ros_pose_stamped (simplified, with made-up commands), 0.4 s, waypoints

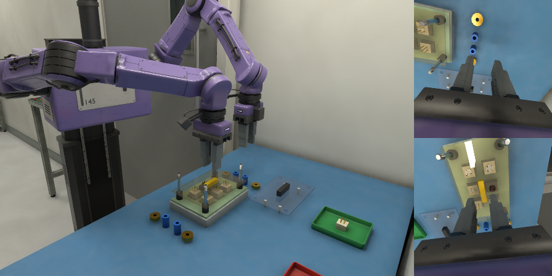R 535 102 125, 0 0 -100, -99 -15 0, 26. L 506 279 137, 0 0 -100, -16 99 0, 33. Base. Camera 1048 -372 457, -70 62 -35, 66 75 1
right_pose: {position: {x: 0.5346, y: 0.1017, z: 0.1250}, orientation: {x: -0.760, y: 0.650, z: 0.000, w: 0.001}}
right_gripper: {position: 0.0260}
left_pose: {position: {x: 0.5057, y: 0.2785, z: 0.1374}, orientation: {x: -0.079, y: 0.997, z: 0.000, w: 0.001}}
left_gripper: {position: 0.0330}
base: {forward: 0.0000, left: 0.0000, turn_left: 0.000}

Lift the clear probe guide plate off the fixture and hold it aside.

right_pose: {position: {x: 0.5345, y: 0.1012, z: 0.0756}, orientation: {x: -0.760, y: 0.650, z: 0.000, w: 0.001}}
left_pose: {position: {x: 0.5059, y: 0.2786, z: 0.1372}, orientation: {x: -0.079, y: 0.997, z: 0.000, w: 0.001}}
